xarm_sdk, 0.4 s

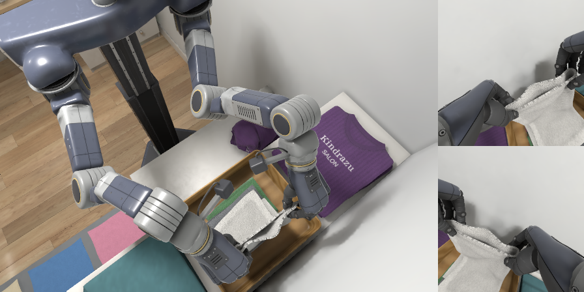R 700 -85 661, 6 31 -95, 100 1 7, 3, tips 14 35 124, 22 54 125, 4 52 124, -13 49 122, -28 50 109. L 700 61 666, 6 -21 -98, -100 1 -6, 1, tips 16 -37 125, 23 -52 126, 4 -53 126, -13 -47 122, -28 -49 109. Base. Camera 677 -123 1286, -30 22 -93, 59 80 0
right.set_servo_cartesian([700.1, -85.1, 661.1, 175.8, -18.1, 92.1])
right.set_gripper_position(25)
right.move_thumb(14.1, 35.3, 124.5)
right.move_index(21.6, 53.9, 125.2)
right.move_middle(3.7, 52.3, 123.9)
right.move_ring(-12.5, 48.8, 122.0)
right.move_little(-27.8, 50.4, 109.2)
left.set_servo_cartesian([700.4, 60.8, 666.3, -176.5, -12.2, -91.6])
left.set_gripper_position(8)
left.move_thumb(15.6, -36.6, 125.5)
left.move_index(22.7, -52.3, 126.2)
left.move_middle(3.5, -52.9, 126.1)
left.move_ring(-12.8, -47.0, 122.0)
left.move_little(-28.0, -49.0, 109.5)
base.move(0.0, 0.0, 0.0)

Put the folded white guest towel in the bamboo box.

right.set_servo_cartesian([725.4, -84.7, 635.6, 178.5, -17.7, 91.3])
right.set_gripper_position(0)
right.move_thumb(17.4, 58.7, 115.3)
right.move_index(20.5, 42.9, 120.7)
right.move_middle(4.0, 49.1, 122.7)
left.set_servo_cartesian([724.9, 60.9, 639.7, -178.6, -12.9, -90.7])
left.set_gripper_position(0)
left.move_thumb(17.5, -63.2, 114.9)
left.move_index(19.8, -38.8, 120.1)
left.move_middle(4.3, -44.7, 122.2)
left.move_ring(-12.7, -46.9, 122.0)
base.move(0.0, -0.1, 0.0)
